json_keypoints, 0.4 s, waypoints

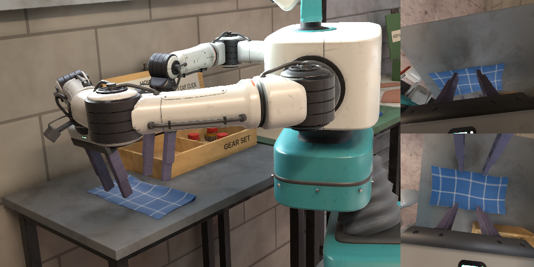R 442 -29 42, 8 17 -98, 90 -44 0, 56. L 496 80 43, -14 -28 -95, 90 -44 -1, 56. Base. Camera -60 1127 486, 31 -91 -27, -95 -30 -5
{"right": {"points": [432.4, -49.2, 159.9, 407.9, -11.8, 42.2, 476.4, -45.6, 42.0]}, "left": {"points": [513.0, 112.9, 156.6, 530.0, 62.7, 42.4, 461.6, 96.5, 42.8]}, "base": [0.0, 0.0, 0.000]}

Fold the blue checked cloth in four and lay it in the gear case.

{"right": {"points": [433.5, -44.3, 130.8, 415.8, -9.8, 13.1, 471.4, -37.7, 13.0]}, "left": {"points": [509.4, 106.8, 128.7, 520.6, 59.5, 14.6, 464.9, 87.4, 14.6]}}
